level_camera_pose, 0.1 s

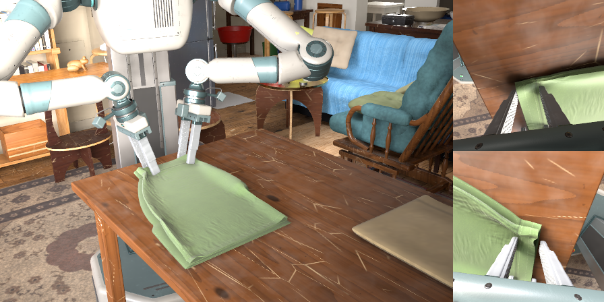R -235 548 1260, 27 96 10, -56 8 82, 46. L -139 548 1326, -19 96 -21, 56 -7 -82, 45. Base. Camera 567, -1 37 93, 100 3 0
R441637565527596510444508582046 L465637582481596479556493418045 B500500500

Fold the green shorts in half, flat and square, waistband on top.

R442637564526596510443507582043 L466637581481596479556493418042
